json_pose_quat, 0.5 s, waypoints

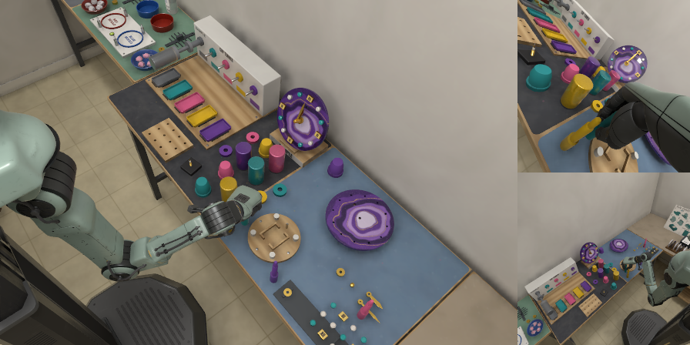R 494 -106 87, 10 1 -99, 91 41 10, 6, tips 19 43 148, 30 66 150, 8 70 151, -13 49 73. Base. Camera 134 -613 1210, 36 44 -82, 78 -62 1
{"arm": {"position": [0.494, -0.106, 0.087], "rotation": [0.042, 0.543, 0.838, 0.032], "gripper": 0.006, "thumb": [0.019, 0.043, 0.148], "index": [0.030, 0.066, 0.150], "middle": [0.008, 0.070, 0.151], "ring": [-0.013, 0.049, 0.073]}, "base": [0.000, 0.000, 0.000]}

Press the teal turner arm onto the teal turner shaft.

{"arm": {"position": [0.575, -0.065, 0.161], "rotation": [0.159, 0.447, 0.877, -0.075], "gripper": 0.000, "thumb": [0.022, 0.064, 0.140], "index": [0.028, 0.054, 0.146], "middle": [0.007, 0.057, 0.144], "ring": [-0.013, 0.051, 0.068]}}
